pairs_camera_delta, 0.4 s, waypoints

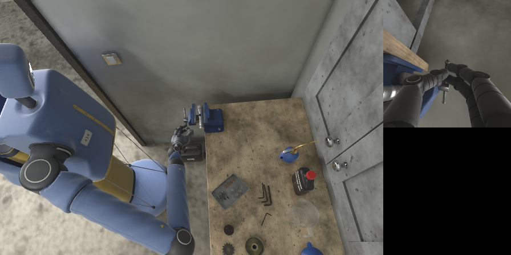R -39 10 1489, 21 -51 83, -96 3 27, 0, tips 0 -8 175, 15 8 177, -15 6 177. Camera 1341, -13 -44 -89

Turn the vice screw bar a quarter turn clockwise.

position x=+3 y=-9 z=+23 rotation rx=+13.8 ry=-1.5 rz=+0.6 thumb thumb_x=+0 thumb_y=+1 thumb_z=+0 index index_x=+0 index_y=-3 index_z=-1 middle middle_x=+0 middle_y=-1 middle_z=-1
